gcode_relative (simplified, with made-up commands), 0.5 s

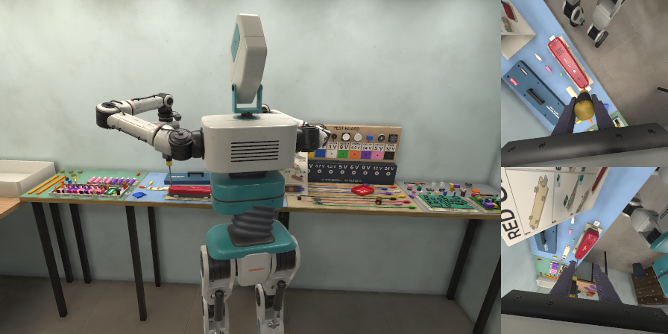R 399 18 242, 0 68 -73, -100 0 0, 44. L 433 296 222, 0 0 -100, -74 67 0, 35. Base. Camera -1049 264 712, 91 -23 -35, -24 -97 2

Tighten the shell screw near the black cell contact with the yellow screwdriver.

T2 G91 G1 X1.4 Y-4.0 Z0.0 A-0.3 B-0.1 C-45.0 S1.4
